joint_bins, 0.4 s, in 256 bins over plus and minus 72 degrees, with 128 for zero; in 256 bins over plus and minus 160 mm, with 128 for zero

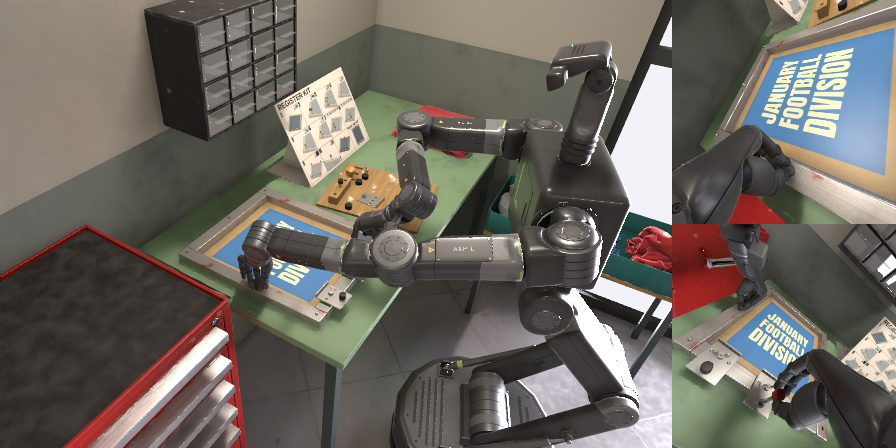R joints 86 10 -94 109 48 -105 115, 419 22 117, 1 0 -100, 95 -32 1, 9, tips 15 33 124, 24 58 126, 7 57 125, -10 43 56, -22 42 51. L joints 78 6 -67 18 88 -65 -55, 663 131 40, -7 15 -99, -50 85 16, 0, tips 13 -47 122, 21 -44 123, 5 -49 123, -12 -51 122, -28 -88 110. Torso joints 287. Base. Camera 343 1019 975, 12 -78 -61, -98 -19 5

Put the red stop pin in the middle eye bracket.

127 128 127 128 126 129 129 0 128 128 128 128 128 128 128 128 128 128 128 128 128 128 128 128 128 128 128 128 128 128 2 128 128 128 128 128 128 128 128 128 128 128 128 128 128 128 128 128 128 128
